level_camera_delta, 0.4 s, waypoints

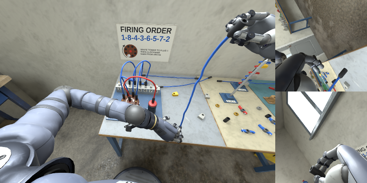R 232 84 271, -99 -4 -16, -13 -41 90, 11, tips 15 33 124, 24 59 125, 6 59 125, -10 43 56, -22 42 51. L 164 470 209, 67 49 55, -48 -27 83, 65, tips 15 -7 124, 24 -87 126, 6 -87 125, -10 -40 66, -21 -39 60. Base. Camera 638, 0 74 67, 100 0 0

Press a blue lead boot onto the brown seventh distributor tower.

R537540493508480478489t502522492i498488495m500490495r500500500l500500500 L490514495504496491499t500500500i500500500m500500500r500500500l500500500 B500500500
